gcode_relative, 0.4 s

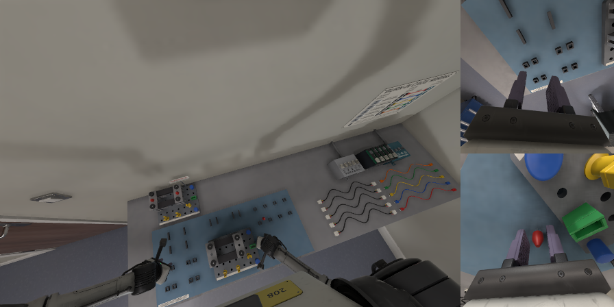R 87 -169 36, 0 0 -100, 51 86 0, 31. L 158 308 185, 0 0 -100, -60 -80 0, 36. Base. Camera 218 -19 1011, 41 -13 -90, -30 -95 0

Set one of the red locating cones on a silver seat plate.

T1 G91 G1 X0.0 Y0.0 Z0.0 A0.0 B0.0 C0.0 S0.0
